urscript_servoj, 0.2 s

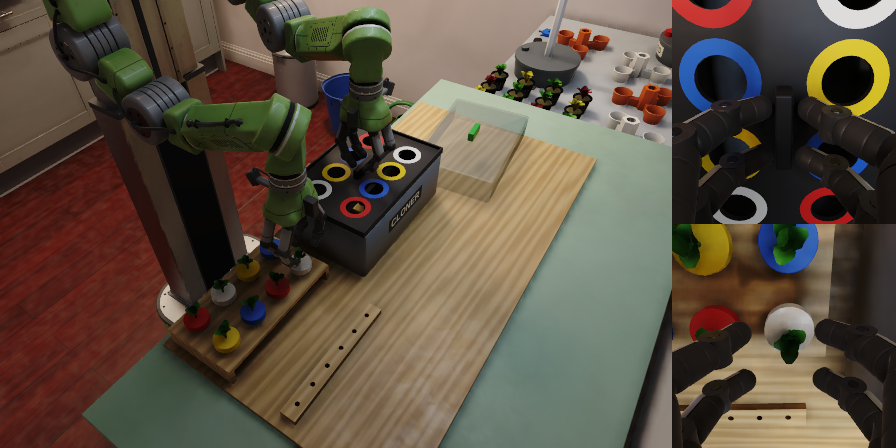R joints 1 -6 55 63 122 145 32, 509 -204 116, -1 0 -100, 0 100 0, 40, tips 18 -28 146, 18 28 146, -18 28 147, -18 -28 147. L joints -22 -2 63 51 121 147 -39, 505 26 157, 0 -1 -100, 100 -3 0, 16, tips 19 16 146, 18 -16 146, -18 -15 146, -18 16 146. Torso joints 810. Base. Camera 934 -642 774, -43 56 -71, 82 58 -3
servoj([0.0116, -0.1127, 0.9518, 1.0997, 2.1305, 2.5300, 0.5500]) # right
rq_move(175) # right
set_thumb([0.018, -0.028, 0.146]) # right
set_index([0.018, 0.028, 0.146]) # right
set_middle([-0.018, 0.028, 0.147]) # right
set_ring([-0.018, -0.028, 0.147]) # right
servoj([-0.3810, -0.0307, 1.0950, 0.8940, 2.1190, 2.5586, -0.6754]) # left
rq_move(223) # left
set_thumb([0.019, 0.016, 0.146]) # left
set_index([0.018, -0.016, 0.146]) # left
set_middle([-0.018, -0.015, 0.146]) # left
set_ring([-0.018, 0.016, 0.146]) # left
set_torso([0.810])
set_base([0.000, 0.000, 0.0000])

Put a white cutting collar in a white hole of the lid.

servoj([0.0074, -0.1146, 0.9388, 1.1125, 2.1419, 2.5171, 0.5645]) # right
rq_move(174) # right
set_thumb([0.018, -0.029, 0.146]) # right
set_index([0.018, 0.029, 0.146]) # right
servoj([-0.3116, -0.1019, 1.2164, 0.8713, 2.0640, 2.6263, -0.7823]) # left
rq_move(205) # left
set_thumb([0.019, 0.020, 0.146]) # left
set_index([0.018, -0.021, 0.146]) # left
set_middle([-0.018, -0.021, 0.146]) # left
set_ring([-0.018, 0.021, 0.146]) # left
set_base([0.000, 0.000, 0.0004])
